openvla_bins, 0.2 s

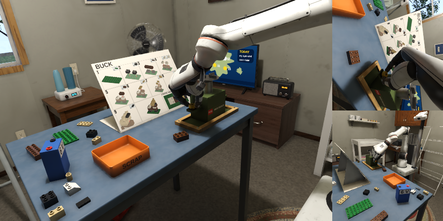R 98 -28 847, 34 61 72, -85 -11 51, 8, tips 22 45 176, 22 87 178, 9 62 96, -14 57 85, -30 57 77. Base. Camera 398, -9 -92 -37

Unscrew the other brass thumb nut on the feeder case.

128 128 128 126 99 116 0 128 128 128 128 128 128 128 128 126 128 128 126 128 128 127 128 128 128
